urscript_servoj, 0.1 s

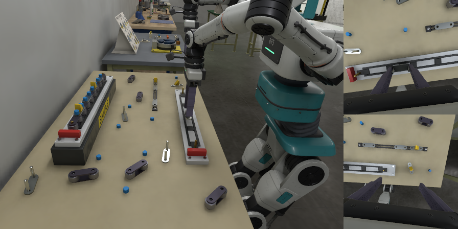R joints 133 48 -122 100 -63 88 -137, 449 -269 187, 0 0 -100, 0 -100 0, 128. L joints 121 24 -124 103 -66 66 -110, 441 109 73, 2 0 -100, 8 -100 0, 58. Torso joints 341. Base. Camera 497 939 479, 1 -89 -46, -100 -3 5
servoj([2.3177, 0.8440, -2.1250, 1.7406, -1.0998, 1.5391, -2.3887]) # right
rq_move(0) # right
servoj([2.1096, 0.4258, -2.1576, 1.8053, -1.1553, 1.1560, -1.9150]) # left
rq_move(140) # left
set_torso([0.341])
set_base([0.000, 0.000, 0.0000])

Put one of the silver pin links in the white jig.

servoj([2.3189, 0.8443, -2.1246, 1.7412, -1.0999, 1.5395, -2.3883]) # right
servoj([2.0848, 0.4136, -2.1841, 1.8173, -1.1660, 1.1120, -1.8978]) # left
rq_move(164) # left
